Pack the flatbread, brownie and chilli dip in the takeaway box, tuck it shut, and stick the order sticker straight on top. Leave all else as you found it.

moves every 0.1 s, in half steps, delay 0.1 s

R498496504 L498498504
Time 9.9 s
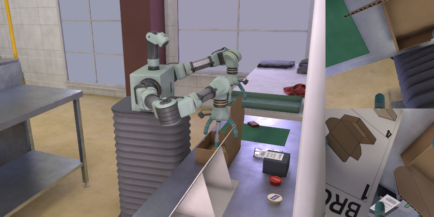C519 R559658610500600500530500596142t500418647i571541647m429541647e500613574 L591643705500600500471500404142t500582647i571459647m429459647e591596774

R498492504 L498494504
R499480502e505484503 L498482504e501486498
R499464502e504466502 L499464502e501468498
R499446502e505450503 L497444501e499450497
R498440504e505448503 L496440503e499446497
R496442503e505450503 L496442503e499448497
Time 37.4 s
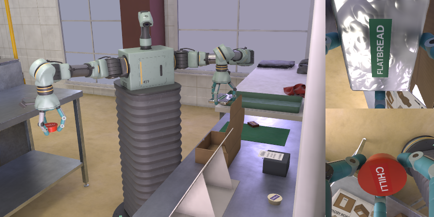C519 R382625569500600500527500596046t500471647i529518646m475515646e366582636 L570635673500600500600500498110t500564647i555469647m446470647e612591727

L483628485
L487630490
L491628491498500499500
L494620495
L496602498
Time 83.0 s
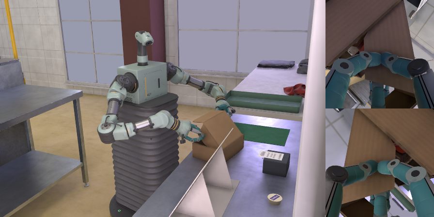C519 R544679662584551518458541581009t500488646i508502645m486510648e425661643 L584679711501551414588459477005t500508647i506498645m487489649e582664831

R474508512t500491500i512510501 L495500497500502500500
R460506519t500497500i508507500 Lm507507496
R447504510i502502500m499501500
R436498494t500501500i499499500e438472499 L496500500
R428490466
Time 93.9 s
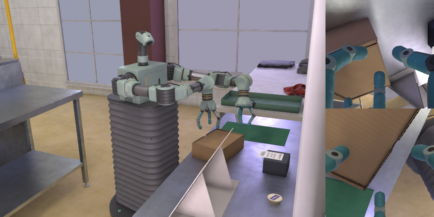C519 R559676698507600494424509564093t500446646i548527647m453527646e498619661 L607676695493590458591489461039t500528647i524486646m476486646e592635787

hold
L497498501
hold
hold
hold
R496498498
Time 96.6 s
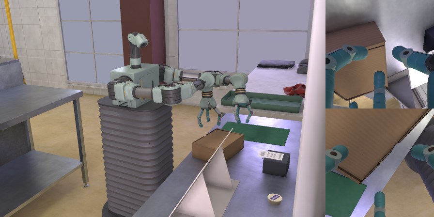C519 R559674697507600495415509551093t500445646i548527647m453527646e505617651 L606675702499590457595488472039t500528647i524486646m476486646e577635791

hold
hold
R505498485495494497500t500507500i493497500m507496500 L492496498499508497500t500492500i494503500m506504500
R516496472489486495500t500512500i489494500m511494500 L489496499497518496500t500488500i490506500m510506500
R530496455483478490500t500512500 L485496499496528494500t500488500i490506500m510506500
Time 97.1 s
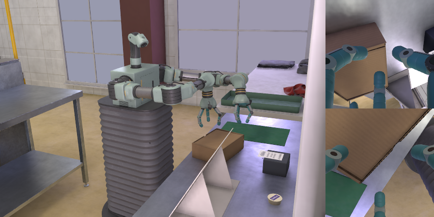C519 R559674697508600495414509550092t500446646i547527647m454527646e505617651 L606675703498590457595488471037t500527647i523487646m477486646e577635791

R537496445477474487500t500512500i490494500m510494500 L483496499494534493500t500496498i496503498m504503498
R542496436474470485500t500511500i490494500m510494500 L481496498494538493500t500490495i487507493m513507493
R543496434474468485500t500512500i490494500m510494500 L479496497494540493500t500497499i496502499m504502499
R544496435474468485500t500510500i490494500m510494500 L479496499494540493500t500490497i489506495m511506495
R543500437474470485500t500506499i493496498m507496498 L479494497494538493500t500487494i485509491m515509491
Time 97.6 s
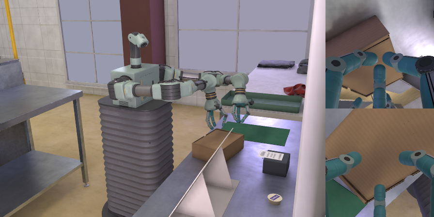C519 R568673684519596480407524529055t500465647i531518647m469518647e504612650 L603675702491589454584482449005t500512644i509495643m491495643e577635792

R543500437473470487500t500502500i498499500m502499500 L481494498494534493500t500504502i505497503m495498503
R544500435474470485500t500505499i494497498m505497498 L486494498496526494500i507496505
R544502435474470485500t500512496i485492494m514492494 L489496499497516496500
R543504437474470485500t500502499i497498499m503498499
R545506437474468485500t500497501i503502502m497502502 Lm499499501
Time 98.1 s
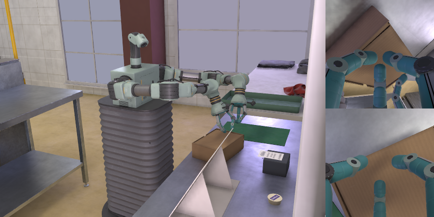C519 R580674669535588468407537500033t500476645i521512645m479512644e502612648 L599674702484588454568476431011t500514646i512493646m488494646e577635791

R547508438474468485500t500493503
R549510439474468485500
R550512442474470485500i502501501
R549516444474470485500
R548520445474470485500
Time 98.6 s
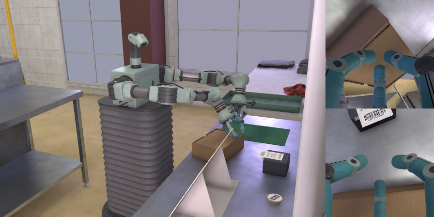C519 R592676655552576461415543470039t500472647i523514646m476514646e500616645 L599674702484587454568476430014t500515646i513493647m487493647e577635791

R551526449474468485500
R551528453474468485500
R544528463477474487500
R534524474483480490500
R519514489490488493500
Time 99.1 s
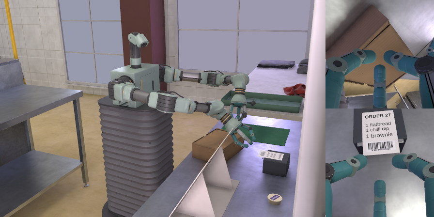C519 R604682643568562461430541442039t500472647i524514647m476514646e499626643 L599674702484587454568476431014t500515646i513493647m487493647e577635792

R506504496
hold
hold
R497496501500500500500
hold
R502504496t500505500i496497500m504498500
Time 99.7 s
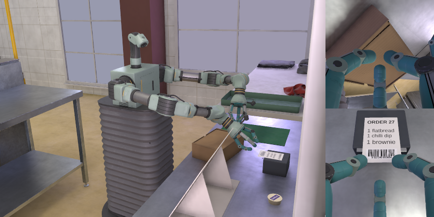C519 R607684642572559462434541437039t500472647i524514647m476514646e499629644 L599674702484587454568476431014t500515646i513493647m487493647e577635792

R510514489500498500500
R519526483t500505500i495497500m504498500
R529532476t500505500i495498500m504497500
R533534478t500505500i495498500m504497500
R531528481t500505500i495497500
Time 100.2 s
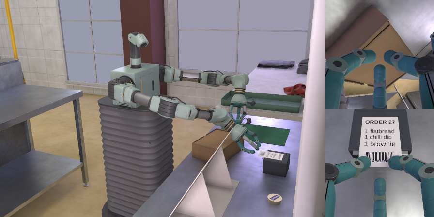C519 R610688639572559463434540436029t500478647i519511647m480512646e501633647 L599674702484587454568476431014t500515646i513493647m487493647e577635792

R521518488t500505500i495497500m504498500
Rt500505500i495497500m504498500
R500500500t500505500i495497500m504498500
Rt500505500i494498500m504498500
Rt500505500i494497499m504498500
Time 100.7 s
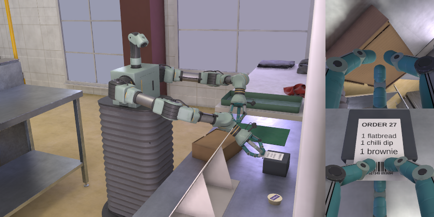C519 R615692636572559463434540436015t500486647i514507647m486508646e505638652 L599674702484587454568476431014t500515646i513493647m487493647e577635792

Rt500506500i493497499m504498500
Rt500506500i492497499m504497500
R496502500t500507499i493498499m505496500
Rt500505497i494498497m505496497
Rt500511493i486494491m512492492
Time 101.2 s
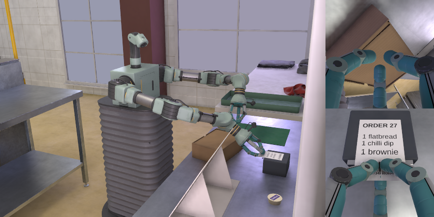C519 R615692636572558463435541436008t500489648i510504648m488508648e505638652 L599674702484587454568476431014t500515646i513493647m487493647e577635791

Rt500516490i480491486m519488486
Rt500517490i479491485m521487485
hold
hold
R494498499i481492487
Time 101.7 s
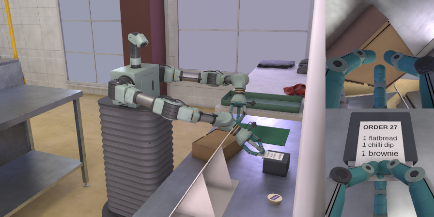C519 R616691636573558463435541436001t500492646i506501645m491506646e505637652 L599674702484587454568476431014t500515646i513493647m487493647e577635791

R495486497
R496466498
R499446497m516490489
R499430497
R500424496
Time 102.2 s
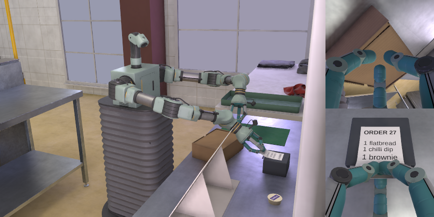C519 R617687636572559463435541436000t500493646i506502645m494505644e505634652 L599675702484587454568476431014t500515646i513493647m487493647e577635792

R501426498t500510494i487494492m509493494
R501428498
R497432501
R493442501
R492460503
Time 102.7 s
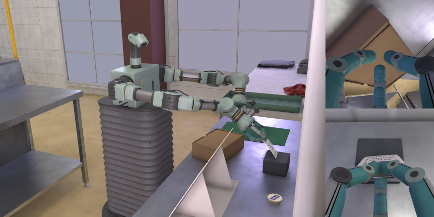C519 R617671635572559463434540436000t500493646i506502646m494505644e505624650 L599674702484587454568476431014t500515646i513493647m487493647e577635792

hold
hold
hold
R466494524503502504500t500509495i488495493m508494495
R437488550506506507500t500507497i491497495m505495497
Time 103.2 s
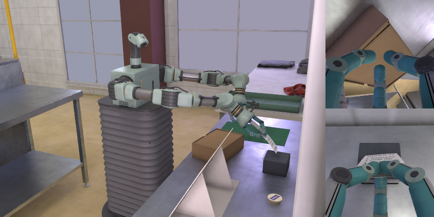C519 R617666635572559463434540436000t500493646i506502646m494505644e504621650 L599674702484587454568476431014t500515646i513493647m487493647e577635792

R409482570508510511500t500506497i493498496m503496498
R400482581507512512500
R396482583508512515500t500505498i494498497m503497498
R395482585508512515500
R396484583508512515500m502497498
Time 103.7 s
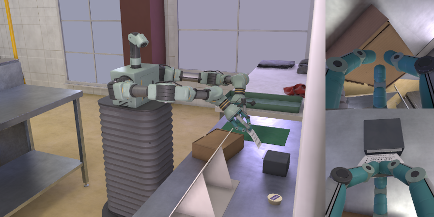C519 R599664650565566462428539443000t500492646i506502646m493505645e498611643 L599674702484587454568476431014t500515646i513493647m487493647e577635792

R394484583508514515500t500504498i495499498
R394482583510514516500m501497499
R396482583510512516500i496499498m501498499
R407484575509512513500t500503498
R421486564506510512500
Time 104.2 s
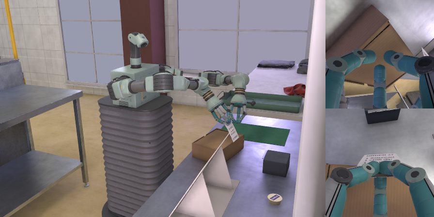C519 R576661669554575461419534453000t500492647i507503646m492506645e495599644 L599674702484587454568476430014t500515646i513493647m487493647e577635791

R450490540
R475494519502502505500
hold
hold
hold
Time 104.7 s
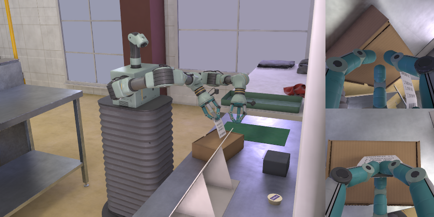C519 R566659678548579461415531457000t500492646i506503646m492506645e496595647 L599674702484587454568476431014t500515646i513493647m487493647e577635791

R504508495500504500500
R510518489501508498500
R516526485501510498500
R517526484500508500500 L496498498
R510524489 L490500489
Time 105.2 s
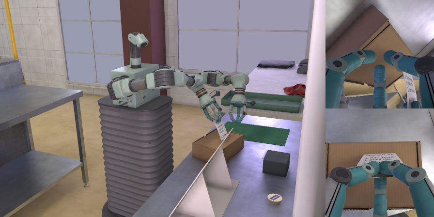C519 R567662676547579460414531461000t500492646i506503646m492506645e497597647 L599674702484587454568476431014t500515646i513493647m487493647e577635791

R503520495500502500500 L481502475
R497514501 L470504461500502500500
R494512504 L463504452
R481516513 L460506445
R467524522 L460508445
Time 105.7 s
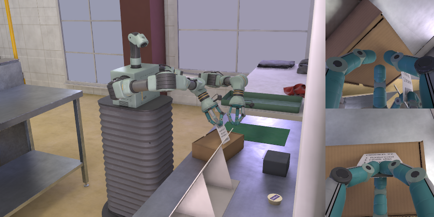C519 R569667675546579459413531462000t500492646i506503646m492506645e499600647 L595675696484587454567476430014t500515646i513493647m487493647e577635787

R459536531 L460508445
R458548533 L460508448
R464556529 L464506454
R470558521 L469506459
R480548515 L464508454
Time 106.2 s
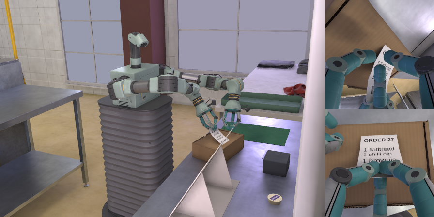C519 R562676681546579459413531462000t500492646i506503646m492506645e501604649 L586678684484588454567476430014t500515646i513493647m487493647e575637777

R488536507 L456514448
R494522504 L453520449
R495512502 L462524458
R496506503 L475530473
L485534486
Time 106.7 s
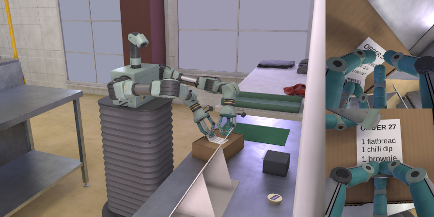C519 R559685683546579459413531463000t500492646i506503646m492505645e503610650 L578682673483588454567476430014t500515646i513493647m487493647e572640768

L493534497
L497526501
L497516501i501499500
L497510501501502498500
Li506497503
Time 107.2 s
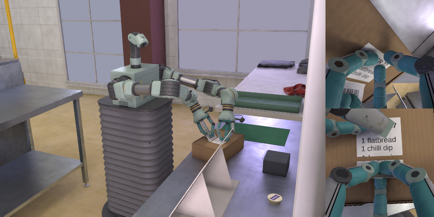C519 R559685683546579459413531462001t500492646i507503646m492506645e503610650 L577688672484587454567476430010t500515646i509495644m487493647e571643767

Li507496504
Li509495505
Li510495505
Li511494506
R500496500 Li512494506
Li513493506
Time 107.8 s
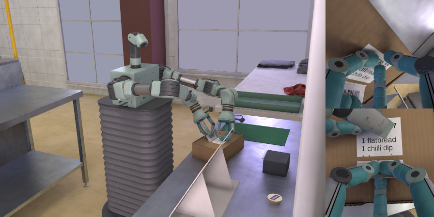C519 R559685683546579459413531462001t500492646i507503646m492506645e503610650 L577688671484588455566475429010t500515646i508495644m487493647e570643766

Li513493506
Li514493507
Li515492507
Li516492507
hold
Rt500501499i498499499m501499499 Li517491507
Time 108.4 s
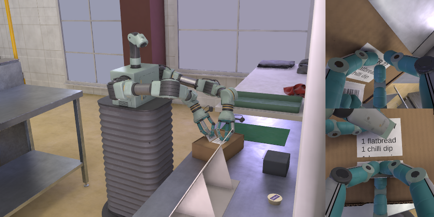C519 R559685683546579459413531462001t500492646i507503646m492506645e503610650 L577687671484588455566475429011t500515646i510494645m487493647e570643766

Rt500500501i499500500m500500501
Rt500498500i501501500m499501500 Li518491507
Rt500497500i503502500m497501500 Li518490507
Rt500496499i504502499m496502499 Li519490507
Rt500491500i508505500m492504500
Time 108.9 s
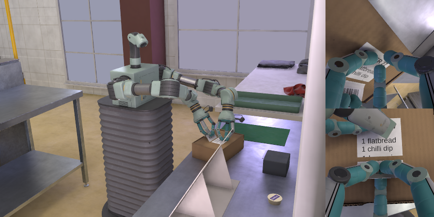C519 R559685683546579459413531462005t500490646i508504646m490507646e503610650 L577687671484588454566475429012t500515646i510494646m487493647e570643766

Rt500491500i508505500m489505500 Li520489506
Ri507504501m489504501 Li521489506
Rm491503500
Rm494501500 Li521489507
Ri501501500m496500500 Li521489507
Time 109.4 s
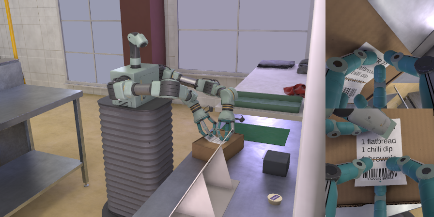C519 R559685682546579459413531462027t500480646i517509646m478514646e503610650 L576687671484588454566475429012t500515646i511493645m487493647e570643766

Li522489507
Rm498499501 Li522488507
hold
Rm499498501 Li523488507
hold
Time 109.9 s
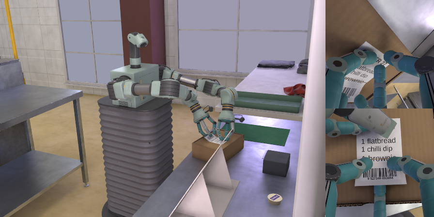C519 R559685683546579459413531462028t500480646i517510646m477513647e503610650 L576687671484588454566475429013t500515646i512494646m487493647e570643766

Rm501498500 Li523487507
hold
R502500501m503499500 Li524487507
Rm505499500
Rm505499500 Li524486507
